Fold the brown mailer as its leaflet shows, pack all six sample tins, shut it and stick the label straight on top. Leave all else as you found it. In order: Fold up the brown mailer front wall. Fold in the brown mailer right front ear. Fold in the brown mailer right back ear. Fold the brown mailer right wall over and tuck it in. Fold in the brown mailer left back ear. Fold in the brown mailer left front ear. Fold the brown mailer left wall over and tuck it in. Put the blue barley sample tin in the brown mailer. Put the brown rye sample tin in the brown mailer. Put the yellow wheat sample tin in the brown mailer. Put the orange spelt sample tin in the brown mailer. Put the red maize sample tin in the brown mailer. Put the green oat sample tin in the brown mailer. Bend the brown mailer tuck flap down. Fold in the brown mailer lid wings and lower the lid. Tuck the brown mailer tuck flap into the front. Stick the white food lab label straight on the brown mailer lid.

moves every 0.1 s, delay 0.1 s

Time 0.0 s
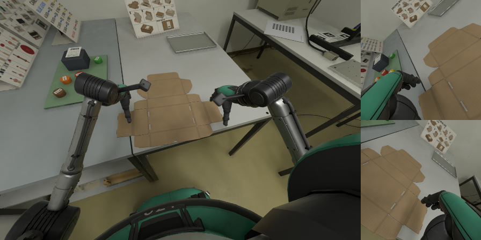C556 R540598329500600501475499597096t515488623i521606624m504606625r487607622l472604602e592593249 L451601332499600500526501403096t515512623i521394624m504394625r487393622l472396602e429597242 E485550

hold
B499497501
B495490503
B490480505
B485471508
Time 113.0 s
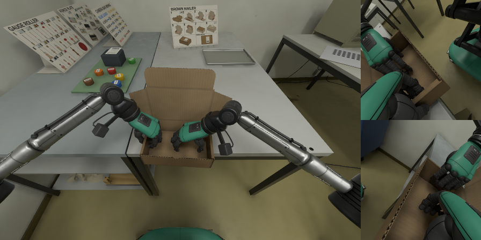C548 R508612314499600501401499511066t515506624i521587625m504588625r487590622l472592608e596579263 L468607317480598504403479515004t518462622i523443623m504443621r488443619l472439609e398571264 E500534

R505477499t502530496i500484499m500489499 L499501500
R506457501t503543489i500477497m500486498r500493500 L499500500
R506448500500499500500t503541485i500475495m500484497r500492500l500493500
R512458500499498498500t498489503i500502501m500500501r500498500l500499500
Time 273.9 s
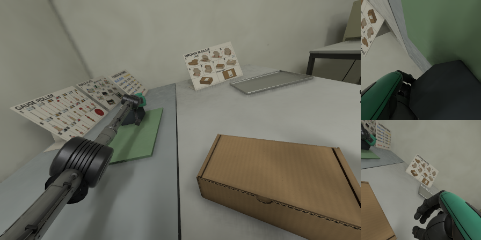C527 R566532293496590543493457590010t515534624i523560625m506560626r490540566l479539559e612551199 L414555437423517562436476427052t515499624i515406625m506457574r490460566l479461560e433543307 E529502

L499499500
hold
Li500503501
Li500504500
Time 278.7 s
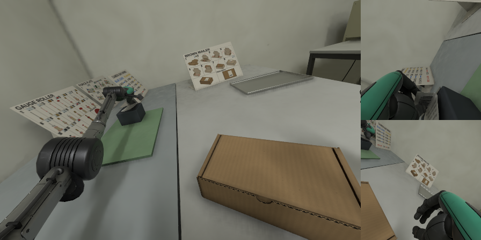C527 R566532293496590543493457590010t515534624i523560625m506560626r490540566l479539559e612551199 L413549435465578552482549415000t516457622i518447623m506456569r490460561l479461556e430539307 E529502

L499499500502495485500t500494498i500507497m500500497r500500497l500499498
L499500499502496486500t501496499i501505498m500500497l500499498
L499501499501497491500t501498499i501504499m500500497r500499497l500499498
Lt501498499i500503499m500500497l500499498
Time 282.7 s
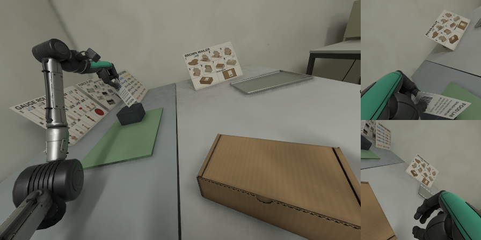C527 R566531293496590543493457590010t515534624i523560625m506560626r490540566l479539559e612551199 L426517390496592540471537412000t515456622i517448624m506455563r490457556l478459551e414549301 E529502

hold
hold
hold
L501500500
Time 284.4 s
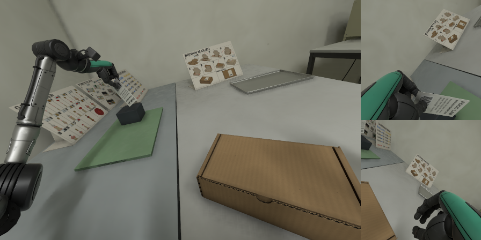C527 R565531292496590543493457590010t515534624i523560625m506560626r490540566l479539559e612551199 L426517390496592539470536411000t515456622i517448624m506455563r490457556l478459551e399539293 E529502

hold
hold
hold
R499496499 L499496499
R499489498501500500500e497494500 L499488498e504493500
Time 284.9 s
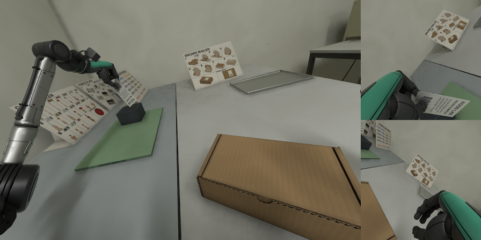C527 R565531292496590543493457590010t515534624i523560625m506560626r490540566l479539559e612551199 L426517390497592539470536412000t515456622i517448624m506455563r490457556l478459551e399539293 E529502

R499480497e494486497 L499479497501500500500e506485499
R499472497e492479496 L499471496e506477497
R498470497e491477498 L498469497e508474498
R499473499500500499500e492477497 L499473500500500500500e507473497
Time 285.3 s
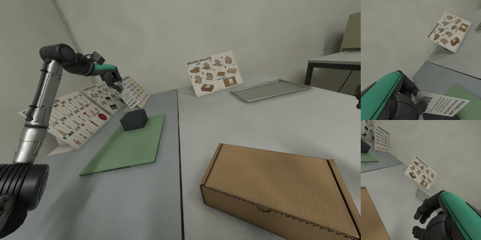C525 R567532295497590544494456590010t515534624i523560625m506560626r490540566l479539559e612554202 L429518394497592540469537412000t515456622i517448624m506455563r490457556l478459551e403542298 E529502

R500476501e492477495 L501476501e506474496
R500479501500500500500e493477493 L501479500e504475495
R500479500e493477492 L500479500e503476494
R500480500e493478493 L500479500e504475495
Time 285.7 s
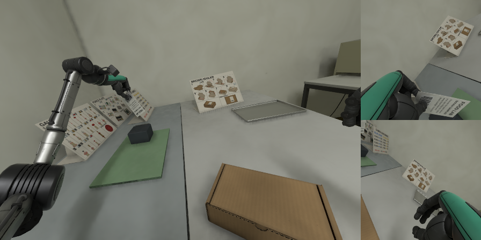C521 R572536301498590544495456590010t515534624i523560625m506560626r490540566l479539559e611559206 L435522401498592540468537413000t515456622i517448624m506455563r490457556l478459551e410546305 E529502

R500480500e493478494 L500480500e503476495
R500481500e493480495 L501482500e504477495
R500482501e493481495 L501483501e505477495
R500482501e492480496 L501483502e506476496
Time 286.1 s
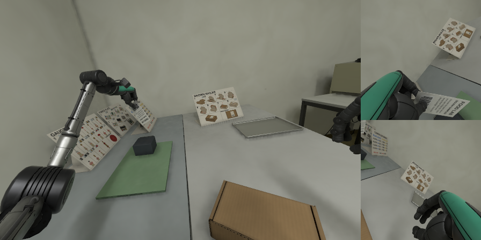C518 R576541306498590544496456590010t515534624i523560625m506560626r490540566l479539559e611564208 L440527409498592540467537413000t515456622i517448624m506455563r490457556l478459551e416549310 E529502

R501486501499500500500e492482494 L501486502e505479495
R501493501e492488494 L501493501499500501500e505485495
R500499502e495496497 L501500501
R501502501e498502500
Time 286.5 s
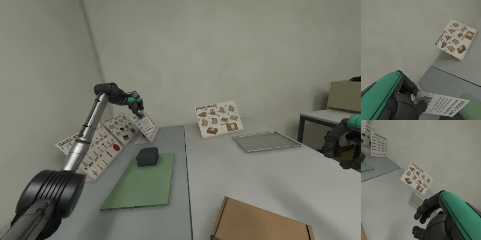C515 R580548312498590543497457590010t515534624i523560625m506560626r490540566l479539559e611569211 L445534416498592539466537413000t515456622i517448624m506455563r490457556l478459551e422553314 E529502

Re500502502
R500498500500500500500 L500497500
hold
E496504
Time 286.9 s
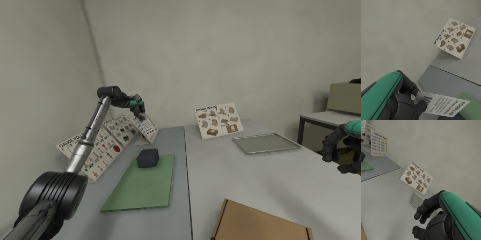C515 R580550313498590543497457590010t515534624i523560625m506560626r490540566l479539559e610570211 L445536416498592539466536413000t515456622i517448624m506455563r490457556l478459551e422553314 E529502

Lt508467480 E476524
E445554
E413585
E395602
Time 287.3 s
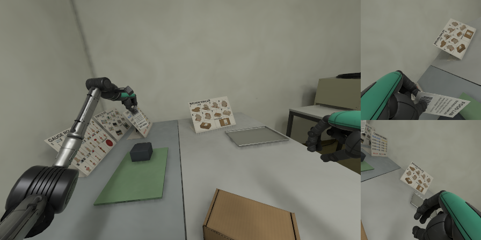C520 R573548319495590543490457590010t515534624i523560625m506560626r490540566l479539559e611568220 L431533411495592539473536411000t515456622i517448624m506455563r490457556l478459551e416551308 E525507

E399599
Lt508468480i508533477 E424574
Lt508469479i508532477
hold
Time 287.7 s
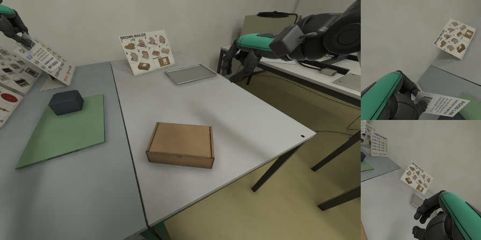C544 R531538343479590537455457578010t515534624i523560625m506560626r490540566l479539559e605559267 L364524372480592534511536407000t515456622i517448624m506455563r490457556l478459551e391542271 E501530

Lt508470479i508531478
Lt508470479
Lt508471479i508529479
Lt508471480i508528480
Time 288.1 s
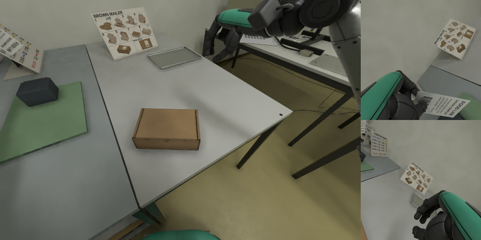C548 R524537345476590536450457575010t515534624i523560625m506560626r490540566l479539559e603558275 L355523364478592532516536408000t516457621i517448623m506455563r490457556l478459551e388541265 E497534

Lt507472480i508527480
R500501499500499501500 L507502497499504500500t507471481
R500504499500498501500 L520506492497511500500t507471482i508529481
R500506499501497501500 L529509488496517500500t507471483
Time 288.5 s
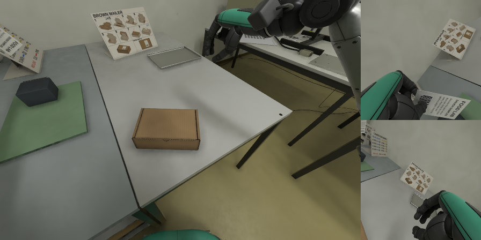C548 R524537345476590535450457575010t515534624i523560625m506560626r490540566l479539559e603558275 L356523363479592532515536408000t516457619i517448622m506455563r490457556l478459551e388541264 E497534

R500506498501497501500 L533510487495519499500t507470483i507530481
R500507498501497502500 L533510487495519499500i508531480
R499506498501496502500 L533510488495519500500t508469483
R499507498501496501500 L533510488495520500500i508532479
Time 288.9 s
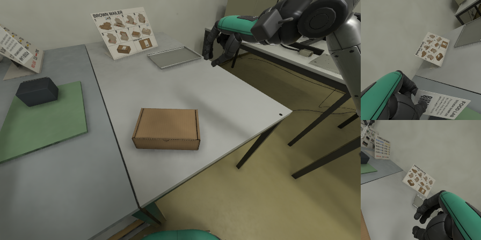C548 R523540345473589536448455572010t515534624i523560625m506560626r490540566l479539559e604560272 L369528358487594531491530405000t516456620i517448623m506455563r490457556l478459551e386546261 E497534

R500507498501496501500 L533510488495520499500
R500508498501496501500 L533510487495519499500t508469482i508533478
R500507498501497501500 L533510487495519499500
R500506498501497502500 L533510488495519499500
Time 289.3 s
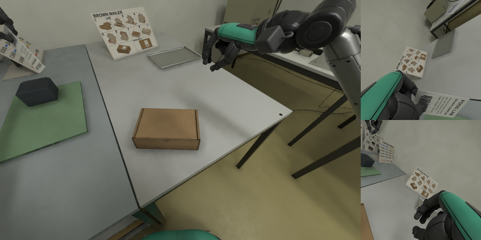C548 R523543344469588535444453569010t515534624i523560625m506560626r490540566l479539559e606562269 L383532353494596527465524409000t516456621i517448623m506455563r490457556l478459551e387549261 E497534

R500507498501496502500 L533510488495520500500
R499507499501496501500 L534511488495520500500t508468481i508534477
R499507499501497501500 L534511488495519499500
R500507498501497501500 L533511488495519499500
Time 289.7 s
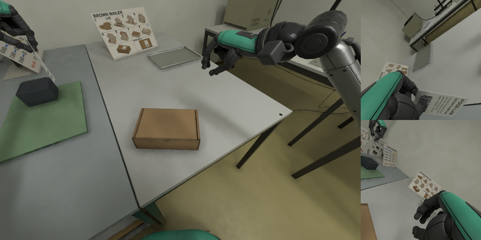C548 R523546344466587535442451565010t515534624i523560625m506560626r490540566l479539559e607564267 L397537348501598521441518421000t516456621i517448623m506455563r490457556l478459551e388552262 E497534

R500507498501496502500 L533510488495519500500
R500507498501496502500 L533510488495519500500
R500508498501497501500 L533510489496519500500e505501505
R499508498500497501500 L532510490498520500500e502499503
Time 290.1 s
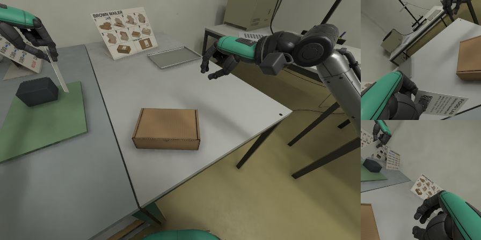C548 R522549343462586534440449561010t515534624i523560625m506560626r490540566l479539559e608566264 L411541343505599514422513439000t516455621i517447623m506455563r490457556l478459551e391554264 E497534

R499507498501496501500 L530509491500520501500e503500503
R499507498501496501500 L529509492501519501500e502499503
R500507499501496502500 L528508494502519501500e502500503
R500507498500496502500 L527507494504518501500
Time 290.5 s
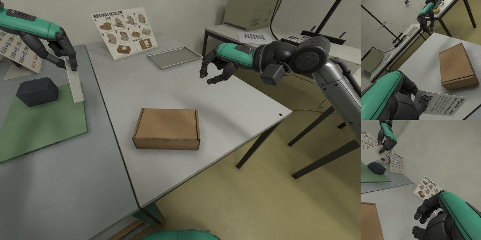C548 R522553342459585533437447557010t515534624i523560625m506560626r490540566l479539559e608567262 L424546339507599511408511463000t516455621i517447623m506455563r490457556l478459551e392554266 E497534

R500507498501497501500 L526507495505518500500
R500506499501497501500 L524507496506518500500e503499503
R499507498501496501500 L523507496506518501500e502497502
R499507498501496501500 L521506496507518501500
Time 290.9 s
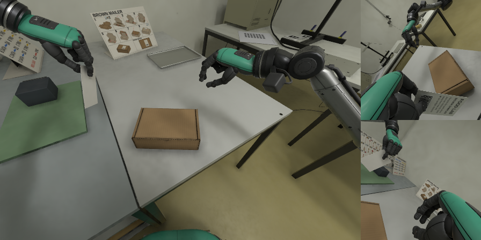C548 R522556341456584532435446554010t515534624i523560625m506560626r490540566l479539559e609568260 L435549337509598516401511490000t516455621i517447623m506455563r490457556l478459551e394555267 E497534

R500508498501497501500 L521506497508518501500
R500508499501497502500 L520506498509517501500
R500507499501496502500 L520506498509517501500
R499507498501496501500 L520506498509517500500
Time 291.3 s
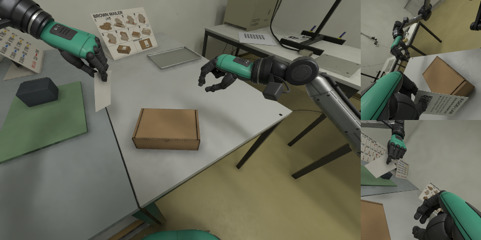C548 R521559341453583531434444549010t515534624i523560625m506560626r490540566l479539559e609570258 L444552337512596524402508517000t516455621i517447623m506455563r490457556l478459551e397556269 E497534

R499507498501496501500 L519506499509517500500
R499507498501496501500 L519506499509517501500
R500507498501497502500 L519505499509517501500e503497505
R499507498501497502500 L519505499509517501500e501494504
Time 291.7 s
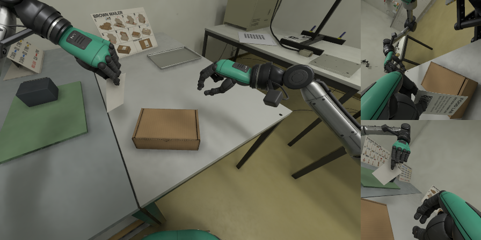C548 R521562341450581529432442545010t515534624i523560625m506560626r490540566l479539559e608572257 L452555337518593533409503541000t516455621i517447623m506455563r490457556l478459551e401558272 E497534

R499507498501496501500 L518506498509516500500
R499507499501496501500 L519505498509517500500
R500508499500496501500 L519506499509517501500
R500507498500497501500 L519505499509517501500t507469482i508535476
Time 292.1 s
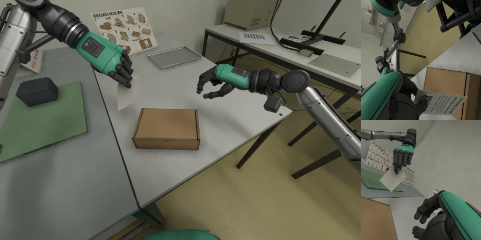C548 R521565340447580528431440540010t515534624i523560625m506560626r490540566l479539559e607574255 L461557337526588539422495562000t516455621i517447623m506455563r490457556l478459551e403557274 E497534

R500507498501497501500 L519506499509517501500
R499507498501496502500 L519506499509517501500e504494505
R499507499501496501500 L519506499509517501500e502492505
R499507498501496501500 L518505499509517500500
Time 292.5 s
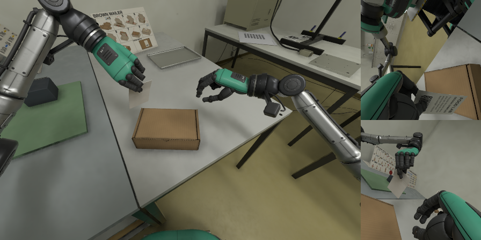C548 R520568339444578526430438536010t515534624i523560625m506560626r490540566l479539559e606576254 L469559336535583543440484578000t516455622i517447623m506455563r490457556l478459551e406557277 E497534

R499508498501496501500 L519506499509517500500
R500507499501497502500 L519506500509517501500
R500507498501497501500 L518506500509517501500
R500507498501496501500 L518505499509517501500e508496506
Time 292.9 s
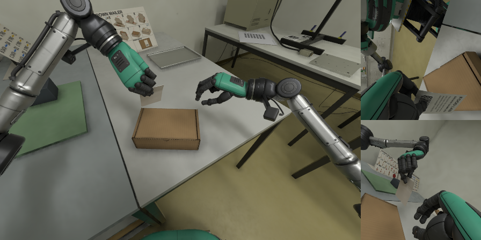C548 R520571338441577524430436531010t515534624i523560625m506560626r490540566l479539559e605579254 L478561336545578544461473588000t516455622i517447623m506455563r490457556l478459551e410556279 E497534

R499507498501496501500 L519506499509516501500e504491505
R499507499501497502500 L519506500509516501500e506492505
R499507498501497501500 L519507500509517500500
R499507498500496501500 L516513500508515500500
